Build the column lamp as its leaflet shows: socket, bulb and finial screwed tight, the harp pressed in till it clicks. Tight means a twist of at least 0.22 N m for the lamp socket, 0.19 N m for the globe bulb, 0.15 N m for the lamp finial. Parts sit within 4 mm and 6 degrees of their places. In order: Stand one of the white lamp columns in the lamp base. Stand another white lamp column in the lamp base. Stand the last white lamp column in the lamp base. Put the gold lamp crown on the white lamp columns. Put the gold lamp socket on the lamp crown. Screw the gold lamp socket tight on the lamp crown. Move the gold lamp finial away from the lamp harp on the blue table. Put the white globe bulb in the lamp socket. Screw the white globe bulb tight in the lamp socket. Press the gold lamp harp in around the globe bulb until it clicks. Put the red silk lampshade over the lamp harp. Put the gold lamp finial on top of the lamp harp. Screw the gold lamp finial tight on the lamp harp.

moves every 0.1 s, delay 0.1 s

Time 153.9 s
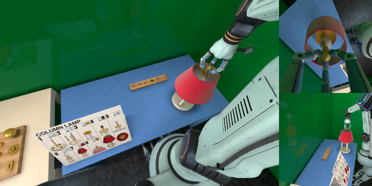C560 R582602345500600501436500423023t500480646i516510646m484510646e549505272 E482561

hold
R500498500
hold
hold
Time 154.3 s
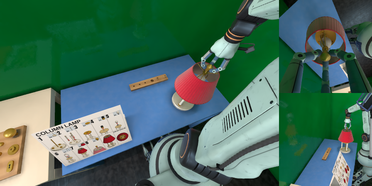C560 R582601345500600501436500423023t500480646i516510646m484510646e548505272 E482561

hold
R500500500
R501501500
R501503500
R500505499
R499505499
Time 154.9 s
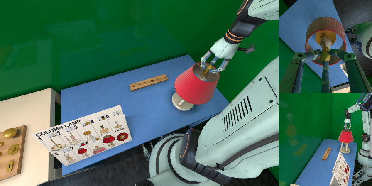C560 R582602344500600500436500423023t500480646i516510646m484510646e549505272 E482561

R500505500
R500504500
R500502500
hold
